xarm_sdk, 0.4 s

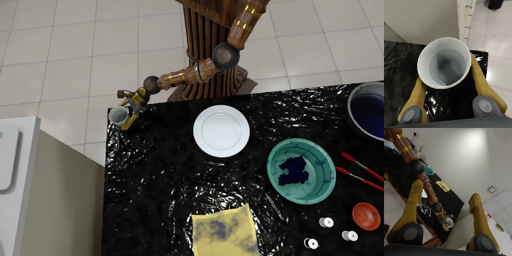R 335 -118 418, 32 94 -6, 89 -28 37, 100. L 650 -21 36, 77 -32 -55, -38 -92 1, 73. Camera 773 509 958, -27 -27 -93, -61 79 -5
right.set_servo_cartesian([335.1, -118.0, 418.2, 99.7, -68.0, 152.0])
right.set_gripper_position(850)
left.set_servo_cartesian([650.3, -20.8, 36.1, 179.3, -56.9, -21.8])
left.set_gripper_position(620)

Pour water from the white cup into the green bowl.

right.set_servo_cartesian([335.1, -117.8, 418.2, 99.7, -68.0, 152.0])
left.set_servo_cartesian([649.8, -20.8, 37.1, 179.2, -56.7, -21.7])
left.set_gripper_position(612)
